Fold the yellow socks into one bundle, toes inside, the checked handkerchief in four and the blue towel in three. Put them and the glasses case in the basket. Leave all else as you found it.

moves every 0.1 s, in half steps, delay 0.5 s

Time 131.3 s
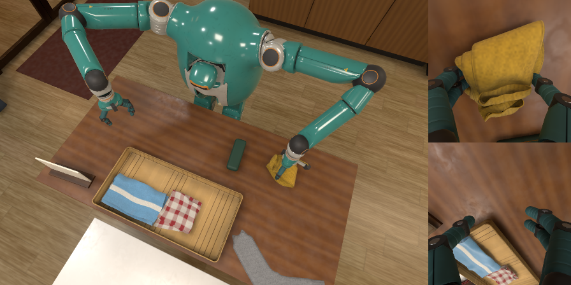C564 R399732394499600500581500558079t500451646i512548647m488548646e368665461 L576771351500600500438500422091t500557646i512447647m488449646e623664385

Lt500496500i500505500m500505500
Lt500496500i500505500m500505500
Lt500496500i500505500m500505500
Lt500496500i500505500m500505500
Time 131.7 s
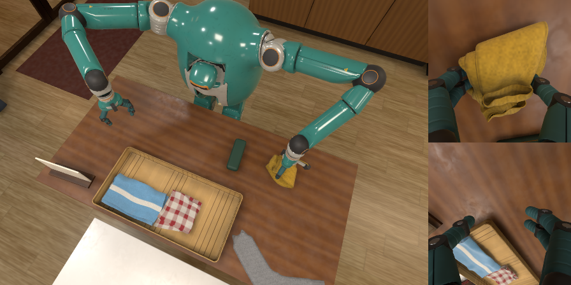C564 R399732394499600500581500558079t500451646i512548647m488548646e368665461 L576771351500600500438500422081t500552646i512453647m488455646e623664385

Lt500496500i500505500m500505500
Lt500495500i500505500m500505500
Lt500495500i500505500m500505500
Lt500495500i500505500m500505500
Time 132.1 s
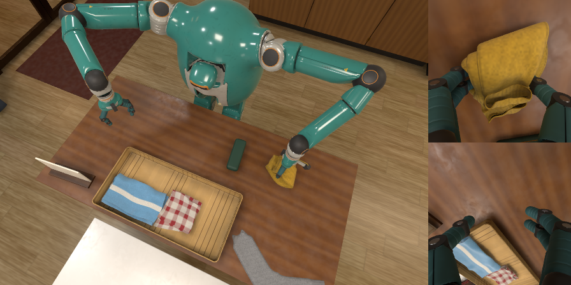C564 R399732394499600500581500558079t500451646i512548647m488548646e368665461 L576771351500600500438500422072t500548646i512458647m488460646e623664385

Lt500495500i500505500m500505500
Lt500495500i500505500m500505500
Lt500495500i500505500m500505500
Lt500495500i500505500m500505500
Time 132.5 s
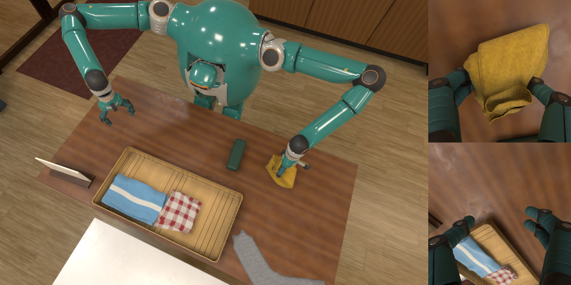C564 R399732394499600500581500558079t500451646i512548647m488548646e368665461 L576771351500600500438500422063t500544646i512463647m488465646e623664385

Lt500495500i500505500m500505500
Lt500495500i500505500m500505500
Lt500495500i500505500m500505500
Lt500494500i500506500m500505500
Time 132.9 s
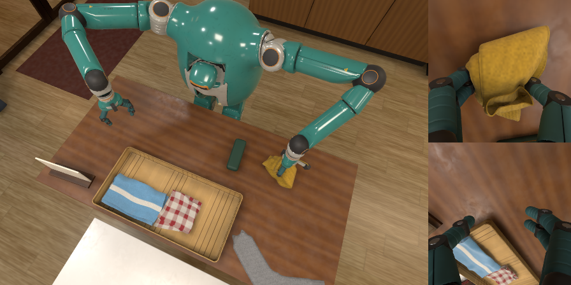C564 R399732394499600500581500558079t500451646i512548647m488548646e368665461 L576771351500600500438500422052t500538646i512468647m488470647e623664385

Lt500494500i500506500m500505500
Lt500494500i500506500m500505500
Lt500494500i500506500m500505500
Lt500494500i500506500m500506500
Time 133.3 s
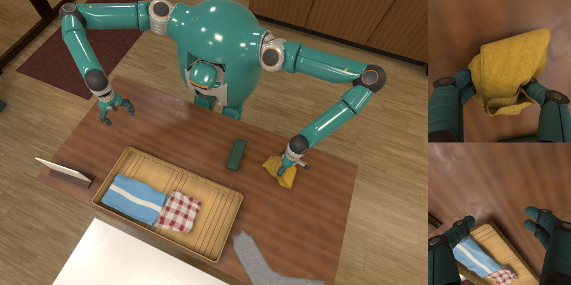C564 R399732394499600500581500558079t500451646i512548647m488548646e368665461 L576771351500600500438500422042t500533646i512473647m488475647e623664385

Lt500494500i500506500m500506500
Lt500493499i500506499m500506499
Lt500493499i500507499m500507499
Lt500493499i500506499m500507499
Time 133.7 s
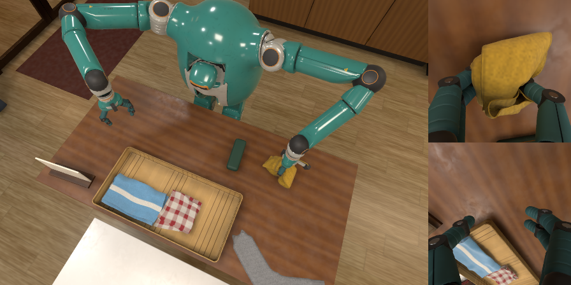C564 R399732394499600500581500558079t500451646i512548647m488548646e368665461 L576771351500600500438500422031t500528646i512478647m488480647e623664385

Lt500494500i500506500
Lt500499500i500506500m500506500
Lm500507499
Lt500499499i500507499m500507499
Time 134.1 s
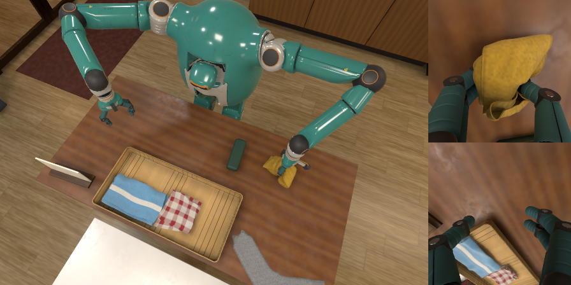C564 R399732394499600500581500558079t500451646i512548647m488548646e368665461 L576770351500600500438500422021t500522646i512484647m488485647e623664385

Li500508499m500508499
Li500508499m500508499
Li500508499m500508499
Lt500491497i500507497m500507497
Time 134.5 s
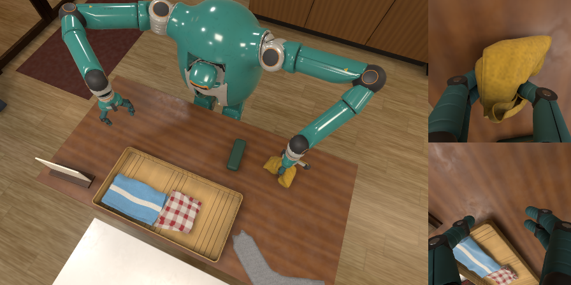C564 R399732394499600500581500558079t500451646i512548647m488548646e368665461 L576770350500600500438500422014t500520647i512488648m488488648e623664385

Lt500480492i500515492m500515492
Lt500470486i500522487m500522487
Lt500468484i500523486m500524486
Li500522487m500523487
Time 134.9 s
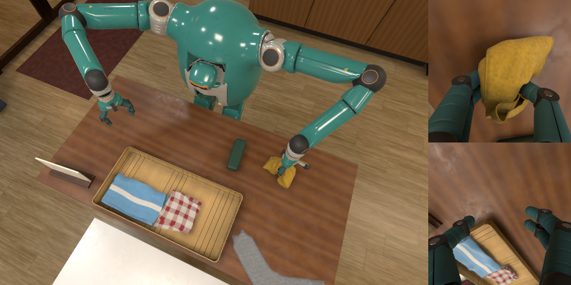C564 R399732394499600500581500558079t500451646i512548647m488548646e368665461 L576770351500600500438500422013t500522647i512492648m488491648e623664385

hold
L500496500
L500472500
L497442497
